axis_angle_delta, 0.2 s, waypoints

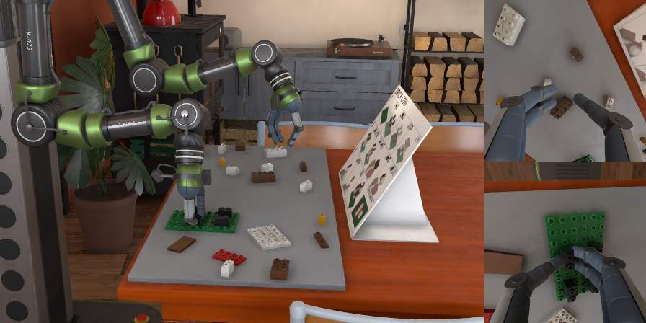R 392 -246 36, 1 28 -96, 1 96 28, 8, tips 0 -9 141, 12 17 147, -12 16 147. L 588 128 114, 0 0 -100, 76 -65 0, 25, tips 0 21 145, 12 -21 146, -12 -21 146. Base. Camera 604 -1505 610, -8 94 -33, 100 8 0

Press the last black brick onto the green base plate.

right position: 0.1 0.0 0.0; rotation: 0.00 1.00 0.06 0.5; gripper: 0.0; thumb: 0.0 -0.1 0.0; index: 0.0 0.0 0.0; middle: 0.0 0.0 0.0
left position: 1.5 -2.9 -1.2; rotation: -0.75 -0.37 -0.55 0.3; gripper: 2.5; thumb: 0.0 0.0 0.0; index: 0.0 0.1 0.0; middle: 0.0 0.0 0.0
base: 0.0 0.0 0.0
